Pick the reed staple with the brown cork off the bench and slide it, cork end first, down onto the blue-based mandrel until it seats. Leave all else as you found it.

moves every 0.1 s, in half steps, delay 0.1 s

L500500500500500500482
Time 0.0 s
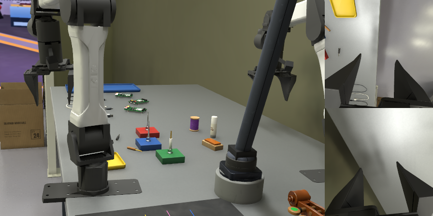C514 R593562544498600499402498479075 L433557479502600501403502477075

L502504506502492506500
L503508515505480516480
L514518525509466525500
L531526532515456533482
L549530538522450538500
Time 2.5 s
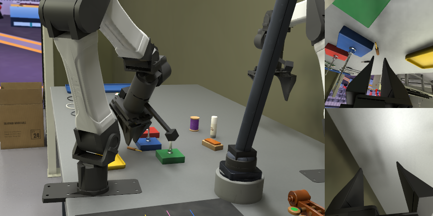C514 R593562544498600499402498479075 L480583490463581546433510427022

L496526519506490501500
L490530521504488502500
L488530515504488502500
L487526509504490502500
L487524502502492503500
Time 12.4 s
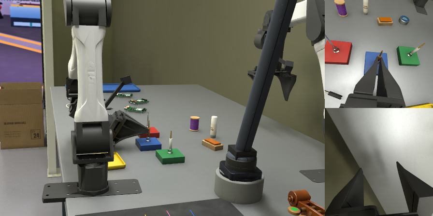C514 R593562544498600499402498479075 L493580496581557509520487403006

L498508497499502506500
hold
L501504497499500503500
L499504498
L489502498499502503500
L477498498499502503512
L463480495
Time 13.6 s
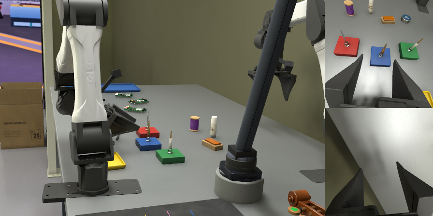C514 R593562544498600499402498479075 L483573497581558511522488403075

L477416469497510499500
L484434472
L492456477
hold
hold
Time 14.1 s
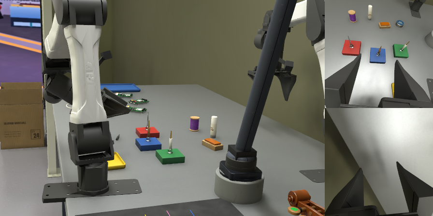C514 R593562544498600499402498479075 L479562494582557509520486403075

hold
hold
hold
hold
hold
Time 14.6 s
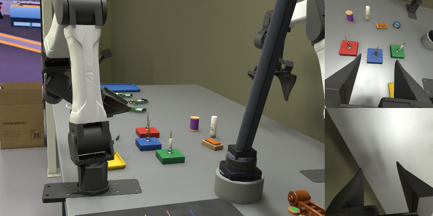C514 R593562544498600499402498479075 L480561493583556507519484403075

hold
hold
hold
hold
hold
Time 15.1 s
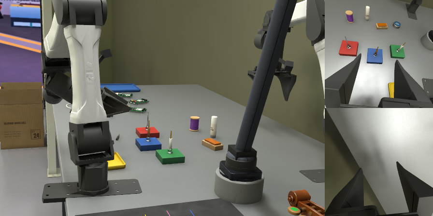C514 R593562544498600499402498479075 L480561493583556507519484403075

done
